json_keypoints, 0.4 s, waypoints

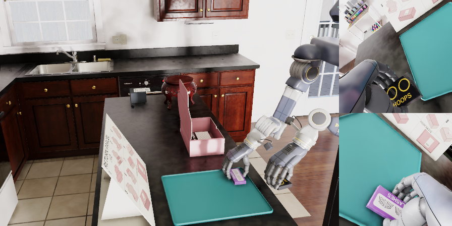R 510 -42 18, 0 0 -100, 98 -19 0, 47, tips 15 14 124, 21 78 125, 4 75 125, -12 75 122, -28 78 109. L 498 200 143, 0 0 -100, -100 0 0, 50, tips 15 -13 125, 21 -78 125, 4 -78 125, -12 -78 121, -28 -90 109. Base. Camera 1128 934 750, -30 -88 -37, -94 33 -2
{"right": {"points": [509.4, -42.4, 138.3, 476.8, -35.6, 18.3, 542.6, -48.2, 18.4], "thumb": [14.7, 14.3, 124.3], "index": [20.7, 77.6, 125.3], "middle": [4.3, 75.1, 125.1], "ring": [-12.3, 74.7, 122.0], "little": [-27.6, 77.6, 109.4]}, "left": {"points": [497.8, 199.7, 262.6, 462.5, 200.0, 142.6, 532.7, 199.9, 142.6], "thumb": [15.3, -13.1, 124.6], "index": [21.0, -78.2, 125.3], "middle": [4.0, -78.4, 124.8], "ring": [-12.1, -78.2, 121.4], "little": [-27.8, -90.1, 109.0]}, "base": [0.0, 0.0, 0.000]}

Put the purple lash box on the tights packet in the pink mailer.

{"right": {"points": [509.1, -42.1, 134.9, 476.3, -35.8, 15.1, 540.9, -48.1, 14.8], "thumb": [14.7, 13.3, 124.3], "index": [20.7, 70.8, 125.4], "middle": [4.4, 76.5, 125.1], "ring": [-12.3, 74.2, 121.0], "little": [-27.7, 70.9, 109.4]}, "left": {"points": [498.2, 199.7, 262.6, 470.3, 200.0, 142.6, 525.9, 199.9, 142.6], "thumb": [14.9, -24.9, 123.5], "index": [20.9, -71.5, 124.5], "middle": [4.1, -75.6, 125.1], "ring": [-12.2, -76.0, 121.3]}, "base": [0.0, -0.1, 0.000]}
